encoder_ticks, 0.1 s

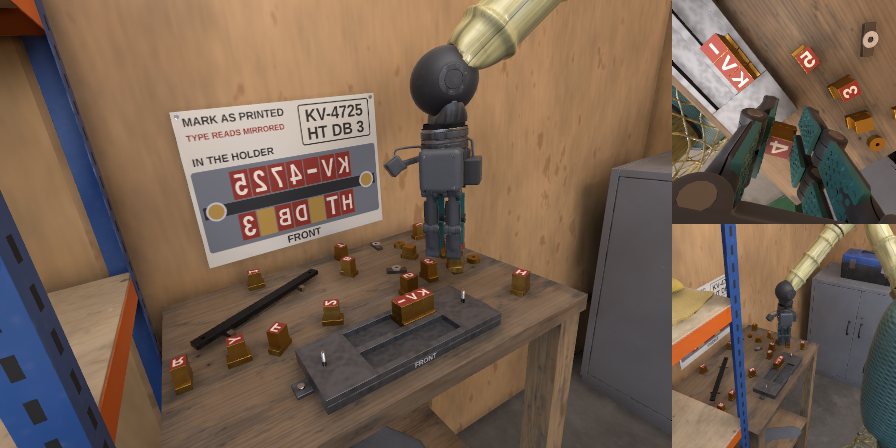R joints 141 25 37 124 -58 -49 27, 583 -90 108, 0 0 -100, 62 -78 0, 23. Torso joints 597. Base. Camera 210 240 316, 88 -36 -32, -41 -91 -11
3647,2329,2472,3463,1388,1485,2360,23,597,0,0,2048

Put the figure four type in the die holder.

3601,2304,2552,3450,1374,1461,2187,0,597,0,0,2048
